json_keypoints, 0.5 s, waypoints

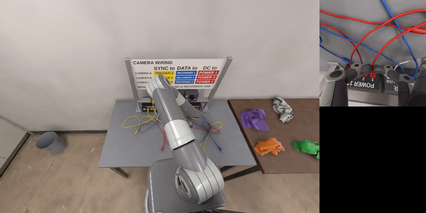R 593 -204 53, 50 -16 -85, 20 98 -7, 4, tips 0 -15 158, 30 126 156, 0 12 161, -30 126 156. Base. Camera 15 147 987, 61 -9 -79, -14 -99 0
{"arm": {"points": [532.4, -184.0, 154.9, 590.4, -215.4, 54.0, 595.1, -192.1, 52.2], "thumb": [0.0, -15.0, 158.1], "index": [30.3, 125.7, 155.9], "middle": [0.0, 12.1, 160.6], "ring": [-30.3, 126.2, 155.6]}, "base": [0.0, 0.0, 0.000]}

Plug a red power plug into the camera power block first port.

{"arm": {"points": [548.4, -186.4, 146.6, 607.3, -214.7, 45.5, 611.0, -195.1, 44.1], "thumb": [0.0, -2.0, 150.0], "middle": [0.0, -9.8, 146.4], "ring": [-30.3, 125.9, 155.9]}, "base": [0.1, 0.0, 0.000]}
